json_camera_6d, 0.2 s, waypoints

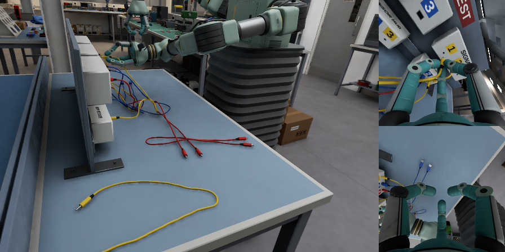R -244 -441 1156, -8 89 46, 94 -9 33, 26, tips 0 -21 132, 18 10 133, -18 11 133. L -311 -267 927, -91 22 -35, -2 -87 -49, 4, tips 0 12 146, 10 -6 146, -5 -4 146. Base. Camera 384, 8 -89 -46
{"right": {"position": [-0.244, -0.441, 1.156], "rotation": [-0.329, -0.455, 0.828, 0.941, -0.087, 0.327], "gripper": 0.026, "thumb": [0.000, -0.021, 0.132], "index": [0.018, 0.010, 0.133], "middle": [-0.018, 0.011, 0.133]}, "left": {"position": [-0.311, -0.267, 0.927], "rotation": [0.412, 0.441, -0.798, -0.021, -0.871, -0.492], "gripper": 0.004, "thumb": [0.000, 0.012, 0.146], "index": [0.010, -0.006, 0.146], "middle": [-0.005, -0.004, 0.146]}, "base": [0.000, 0.000, 0.000]}

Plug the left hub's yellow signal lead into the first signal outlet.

{"right": {"position": [-0.244, -0.441, 1.156], "rotation": [-0.330, -0.453, 0.828, 0.941, -0.088, 0.327], "gripper": 0.026, "thumb": [0.000, -0.021, 0.132], "index": [0.017, 0.011, 0.132], "middle": [-0.018, 0.010, 0.132]}, "left": {"position": [-0.316, -0.266, 0.926], "rotation": [0.443, 0.435, -0.784, -0.013, -0.871, -0.491], "gripper": 0.000, "thumb": [0.000, 0.002, 0.141], "index": [-0.001, 0.000, 0.140], "middle": [0.004, 0.003, 0.139]}, "base": [0.000, 0.000, 0.000]}
